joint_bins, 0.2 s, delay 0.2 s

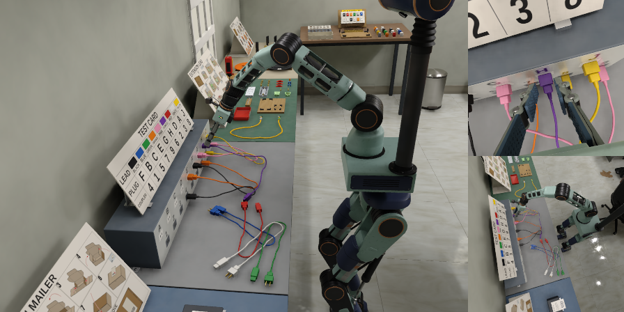R joints 10 48 -23 87 61 32 -71, 674 -243 137, 49 0 -87, 0 -100 0, 33. Torso joints 388. Base. Camera 260 1380 968, 16 -86 -48, -99 -15 -7

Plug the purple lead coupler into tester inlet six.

130 108 137 157 131 132 87 61 128 128 128 128
